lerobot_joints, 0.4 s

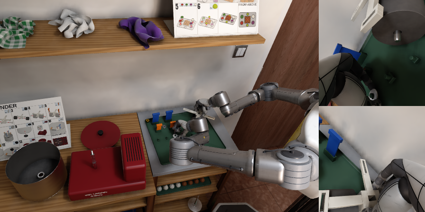R joints 45 42 -66 112 20 -87 92, 629 -148 912, 1 4 -100, 96 -27 0, 18, tips 15 28 133, 18 77 135, 7 48 68, -11 46 60. L joints 65 30 -101 95 16 -67 72, 652 41 840, 21 37 -91, -86 50 0, 10, tips 16 -32 134, 16 -70 135, 7 -47 73, -11 -44 64. Torso joints 808. Base. Camera 176 842 1915, 46 -58 -67, -74 -67 7
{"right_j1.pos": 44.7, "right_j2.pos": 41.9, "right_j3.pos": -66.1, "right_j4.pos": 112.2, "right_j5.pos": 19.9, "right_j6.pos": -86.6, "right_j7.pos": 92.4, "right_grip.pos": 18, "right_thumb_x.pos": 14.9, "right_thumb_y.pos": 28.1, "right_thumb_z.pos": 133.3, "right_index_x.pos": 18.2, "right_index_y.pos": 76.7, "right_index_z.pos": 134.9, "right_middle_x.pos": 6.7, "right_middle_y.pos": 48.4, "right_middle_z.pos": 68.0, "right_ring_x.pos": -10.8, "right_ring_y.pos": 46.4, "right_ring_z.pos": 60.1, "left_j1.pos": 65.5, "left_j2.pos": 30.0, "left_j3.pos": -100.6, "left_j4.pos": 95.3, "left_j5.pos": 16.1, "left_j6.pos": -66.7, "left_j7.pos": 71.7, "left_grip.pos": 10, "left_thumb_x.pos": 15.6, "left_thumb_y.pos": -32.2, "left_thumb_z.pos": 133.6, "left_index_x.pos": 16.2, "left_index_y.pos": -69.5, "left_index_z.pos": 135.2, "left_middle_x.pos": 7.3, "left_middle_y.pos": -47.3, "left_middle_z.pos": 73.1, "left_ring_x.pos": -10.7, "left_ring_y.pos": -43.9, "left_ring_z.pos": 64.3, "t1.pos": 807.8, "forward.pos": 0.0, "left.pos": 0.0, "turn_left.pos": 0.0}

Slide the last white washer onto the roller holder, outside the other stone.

{"right_j1.pos": 44.8, "right_j2.pos": 42.1, "right_j3.pos": -66.0, "right_j4.pos": 112.5, "right_j5.pos": 20.0, "right_j6.pos": -86.7, "right_j7.pos": 92.2, "right_grip.pos": 3, "right_thumb_x.pos": 15.9, "right_thumb_y.pos": 68.0, "right_thumb_z.pos": 115.3, "right_index_x.pos": 23.2, "right_index_y.pos": 33.7, "right_index_z.pos": 115.9, "right_middle_x.pos": 6.7, "right_middle_y.pos": 48.5, "right_middle_z.pos": 68.0, "right_ring_x.pos": -10.8, "right_ring_y.pos": 45.6, "right_ring_z.pos": 60.7, "left_j1.pos": 65.9, "left_j2.pos": 30.3, "left_j3.pos": -100.3, "left_j4.pos": 96.4, "left_j5.pos": 16.6, "left_j6.pos": -67.4, "left_j7.pos": 71.5, "left_grip.pos": 0, "left_thumb_x.pos": 16.6, "left_thumb_y.pos": -50.1, "left_thumb_z.pos": 128.1, "left_index_x.pos": 19.3, "left_index_y.pos": -49.9, "left_index_z.pos": 128.4, "left_middle_x.pos": 7.3, "left_middle_y.pos": -47.9, "left_middle_z.pos": 68.3, "left_ring_x.pos": -10.7, "left_ring_y.pos": -45.0, "left_ring_z.pos": 61.3, "t1.pos": 808.1, "forward.pos": 0.0, "left.pos": 0.1, "turn_left.pos": 0.0}
